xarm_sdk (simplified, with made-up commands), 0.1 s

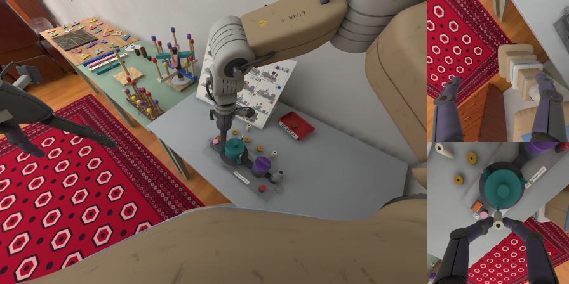R 353 -108 138, 1 0 -100, -98 18 -1, 10, tips 0 -13 145, 0 14 146. L 265 242 307, 0 0 -100, 0 -100 0, 126, tips 0 75 146, 0 -74 147. Base. Camera 68 -39 567, 53 -6 -84, -15 -99 -2
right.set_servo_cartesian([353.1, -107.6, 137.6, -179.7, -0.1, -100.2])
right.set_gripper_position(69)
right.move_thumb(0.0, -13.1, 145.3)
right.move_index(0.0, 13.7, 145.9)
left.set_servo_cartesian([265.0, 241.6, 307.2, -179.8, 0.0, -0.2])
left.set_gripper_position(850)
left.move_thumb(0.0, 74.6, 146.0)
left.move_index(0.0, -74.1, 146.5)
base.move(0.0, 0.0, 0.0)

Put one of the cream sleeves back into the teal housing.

right.set_servo_cartesian([353.4, -107.5, 138.2, -179.6, -0.1, -100.2])
right.set_gripper_position(0)
right.move_thumb(0.0, -1.2, 140.1)
right.move_index(0.0, -3.8, 138.3)
left.set_servo_cartesian([265.1, 241.9, 307.3, -179.8, 0.0, -0.2])
base.move(0.1, 0.1, 0.0)
